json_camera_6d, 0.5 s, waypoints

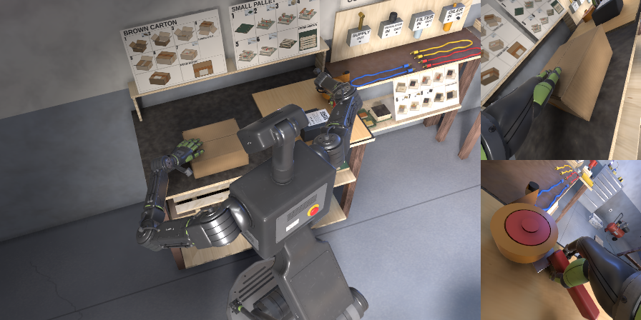R 467 -263 2063, 5 63 78, 95 -27 16, 28, tips 21 25 126, 21 67 126, 4 70 126, -10 40 105, -18 34 95. L -211 16 1835, 16 41 90, -40 86 -32, 30, tips 56 -104 74, 27 -143 97, 4 -154 101, -18 -144 98, -40 -124 85. Base. Camera 1481, -6 -63 -77
{"right": {"position": [0.467, -0.263, 2.063], "rotation": [-0.313, -0.730, 0.607, 0.948, -0.274, 0.159], "gripper": 0.028, "thumb": [0.021, 0.025, 0.126], "index": [0.021, 0.067, 0.126], "middle": [0.004, 0.070, 0.126], "ring": [-0.010, 0.040, 0.105], "little": [-0.018, 0.034, 0.095]}, "left": {"position": [-0.211, 0.016, 1.835], "rotation": [0.902, 0.307, -0.302, -0.400, 0.858, -0.323], "gripper": 0.030, "thumb": [0.056, -0.104, 0.074], "index": [0.027, -0.143, 0.097], "middle": [0.004, -0.154, 0.101], "ring": [-0.018, -0.144, 0.098], "little": [-0.040, -0.124, 0.085]}, "base": [0.000, 0.000, 0.000]}

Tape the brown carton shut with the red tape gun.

{"right": {"position": [0.462, -0.307, 2.011], "rotation": [-0.311, -0.728, 0.611, 0.949, -0.271, 0.161], "gripper": 0.013, "thumb": [0.016, 0.036, 0.124], "index": [0.021, 0.062, 0.125], "middle": [0.004, 0.070, 0.126], "ring": [-0.008, 0.031, 0.096], "little": [-0.017, 0.033, 0.095]}, "left": {"position": [-0.211, 0.024, 1.841], "rotation": [0.902, 0.300, -0.311, -0.406, 0.836, -0.370], "gripper": 0.014, "thumb": [0.055, -0.104, 0.074], "index": [0.027, -0.142, 0.099], "middle": [0.003, -0.141, 0.114], "ring": [-0.018, -0.144, 0.098], "little": [-0.040, -0.123, 0.085]}, "base": [0.000, 0.000, 0.000]}
